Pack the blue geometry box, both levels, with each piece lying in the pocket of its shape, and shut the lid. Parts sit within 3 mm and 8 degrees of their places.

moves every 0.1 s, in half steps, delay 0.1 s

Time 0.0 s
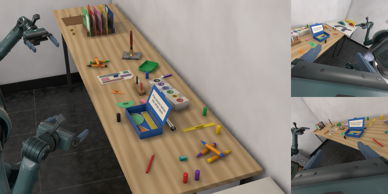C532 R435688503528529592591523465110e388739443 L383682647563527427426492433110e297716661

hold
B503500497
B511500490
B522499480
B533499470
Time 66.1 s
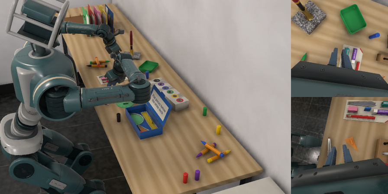C532 R458736650468589533572500570021e493685554 L467735721542589518538500408014e370687724

R526506547481486478500
R518504526489492487500
R507502510496498493500
hold
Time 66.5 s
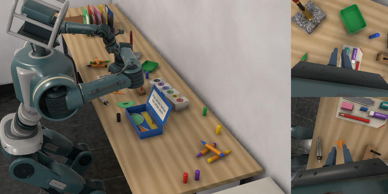C532 R462736659478596518565500576021e487680574 L467735721542589518538500408014e370687724

hold
R500500500500500500500
hold
R499518502
R498550508500498500500
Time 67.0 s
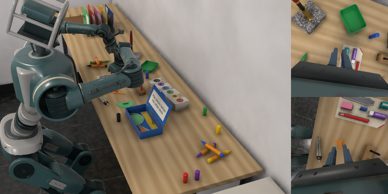C532 R462736659479596518565500576021e486679574 L467735721542589518538500408014e370687724

R497566510
R495560509
R495542505
hold
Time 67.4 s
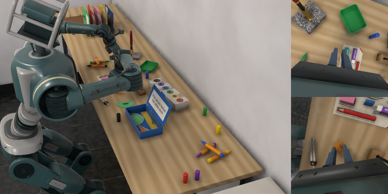C532 R462748661479596518565500576021e485686577 L467735721542589518538500408014e370687724

hold
hold
R500500500500500500479
hold
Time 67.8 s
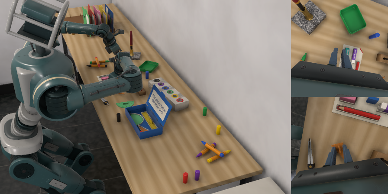C532 R461750661479596518565500576021e485687577 L467735721542589518538500408014e370687724

hold
hold
hold
hold
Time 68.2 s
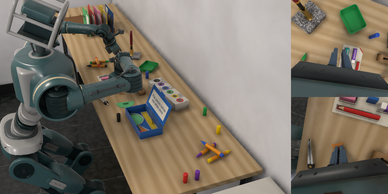C532 R461750661479596518565500576004e485687577 L467735721542589518538500408014e370687724

R500484500
R500454500
R500436500
R502438501e499460496
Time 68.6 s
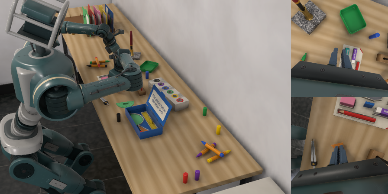C532 R461744661479596518565500576004e485685577 L467735721542589518538500408014e370687724

R500458500
R500482500
hold
hold
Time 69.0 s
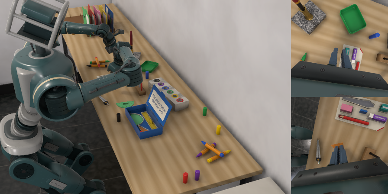C532 R461736661479596518565500576004e485679576 L467735721542589518538500408014e370687724

R506498487500516500500
R513494475500534500500
R521490462499548502500
R524488453499560502500
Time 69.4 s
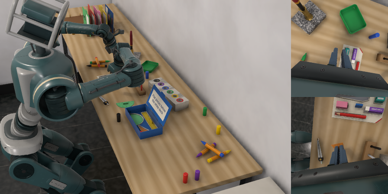C532 R463736657483596522577500564004e487677573 L467735721542589518538500408014e370687724

R527488449499566502500
R527490447498568501500
R528490445498570501500
R526492445498570501500
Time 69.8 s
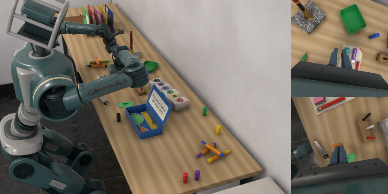C532 R469733646495596528598500519004e490670560 L467735721542589518538500408014e370687724

R526494445498570501500
R528494445498568501500
R528496444499570502500
R528498444499570502500
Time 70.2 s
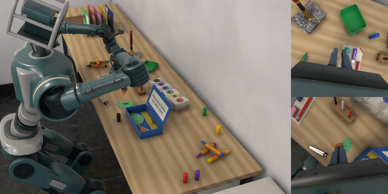C532 R476731634509596526594500467004e491663549 L467735721542589518538500408014e370687724

R528498444498570501500e494472469
R527498441497570503500e493472473
R527500441498570501500
R527502441498570501500
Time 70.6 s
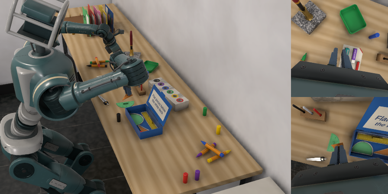C532 R482731621521596518565500424004e489657542 L467735721542589518538500408014e370687724

R525502441498568501500
R525502441499568502500
R525506441499570502500e494492478
R524506442498570501500e493490479
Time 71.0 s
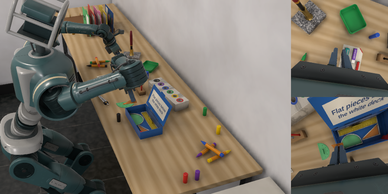C532 R487731608527596506518501402004e489655535 L467735721542589518538500408014e370686724

R522506442498570501500e496494478
R523506440498570501500e497498474
R523508440498570499500e497500474
R522510442498570499500e497504472
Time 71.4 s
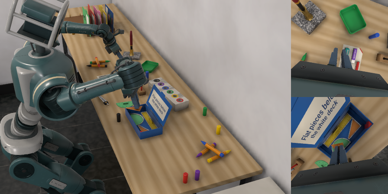C532 R492733594526596491465500406004e487654530 L467735721543589518538500408014e370686724

R522510444499568502500e496504470
R521510441499568502500
R518512443498566501500
R518512449498562501500
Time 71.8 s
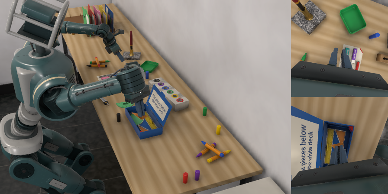C532 R497735582517596479423500436004e487655523 L467735721542589518538500408014e370687724

R515510463500548500500
R509506475500532500500
R504502487500516500500
hold
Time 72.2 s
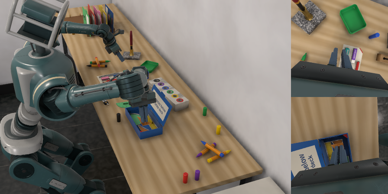C532 R499737574510596475407500464004e486657518 L467735721542589518538500408014e370687724

hold
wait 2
R504518499
R509534498
R507542498498500501500
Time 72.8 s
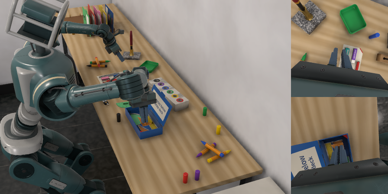C532 R500738574510596475407500464004e486658518 L467735721542589518538500408014e370687724

R502542499
R500532500
R500522500
R500514500
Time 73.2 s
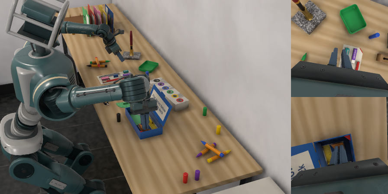C532 R501746573509596474407499464004e488662520 L467735721542589518538500408014e370687724

R500510500
hold
R500502500
hold
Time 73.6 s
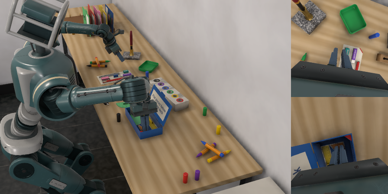C532 R501749573510596474407500464004e489663520 L467735721542589518538500408014e370687724

hold
R500502500500498500510 L497498472500516500523
R500498500500498500509 L493494442499536502500
R500472500e493480496 L489492414499554504500
R500444500502500501508 L488492395499566504500
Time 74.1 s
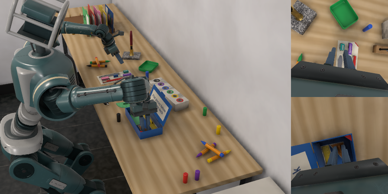C532 R501748573510596474407500463013e489663520 L466735713544589510521500402030e369687724

R500440500 L484494386501572504500
R501450498 L483498383500572506500
R502472501 L483502383500572506500
R500490500 L482506385501574504500
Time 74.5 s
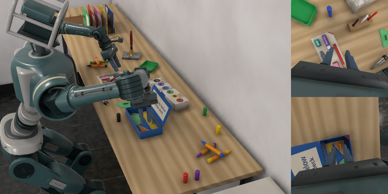C532 R501736573510596475407500463021e486657517 L463734688539591487468501405037e371687725

L481508389503572505500
L480510399503566505500e560498500
L485508421501550502500
L490506447499532502500
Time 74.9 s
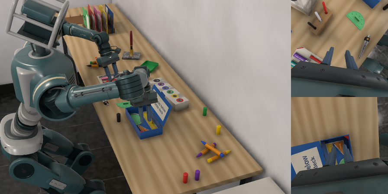C532 R501736573510596474407500463021e486657517 L458736665525593472425501434037e383687725

L495504474499516502500
L500502494500506500500
hold
hold
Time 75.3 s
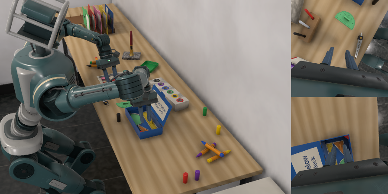C532 R501736573510596475407500463021e486657517 L458736660522593470418500443037e388687724

L500500500
hold
B498498500
B493492500
B486483499
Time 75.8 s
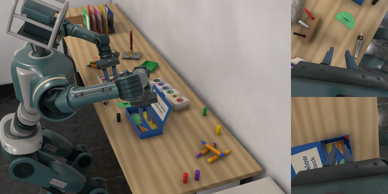C532 R500736573510596474407500464021e485657517 L457736659522593469418500442037e388687724

B480476499
R501500498 B477472499
B476472499
B478474499
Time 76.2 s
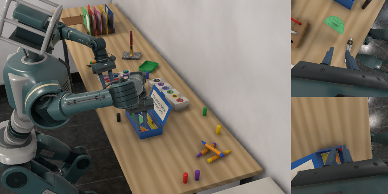C532 R496736559510596474407500464021e481657505 L453736646522593469418500443037e384687712

B483480499
B490488500
hold
hold
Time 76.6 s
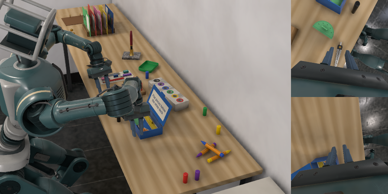C532 R492736550510596475407500464021e477657494 L449736636522593470418500443037e380687701

hold
hold
hold
L501532490
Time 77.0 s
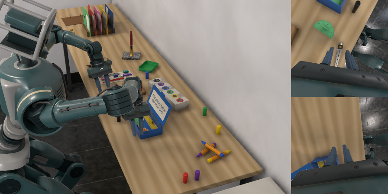C532 R493736550510596474407500464021e477657494 L450736637522593469418500443037e380687701

L503562482500502500500
L505566483
L504552487
L502530492
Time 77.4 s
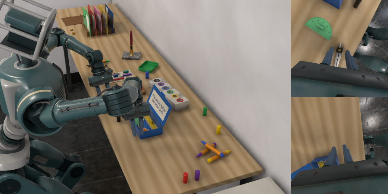C532 R493736550510596474407500464021e477657494 L450748634521593469417500444037e383691701

hold
hold
L500498500500500500463
hold
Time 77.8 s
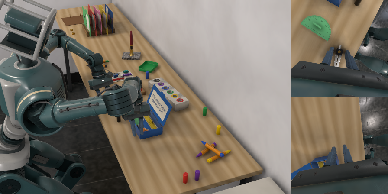C532 R492736550510596474407500464021e477657494 L450750633521593469418500443037e384693700

L500500500
hold
hold
hold
L500496500
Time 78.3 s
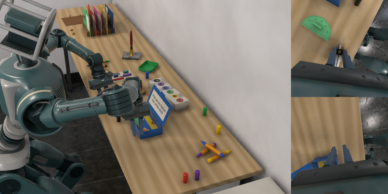C532 R492736550510596474407500464021e477657494 L450750633521593469417500444021e384693700

L500470500
L500442500
L500436500
L500446500
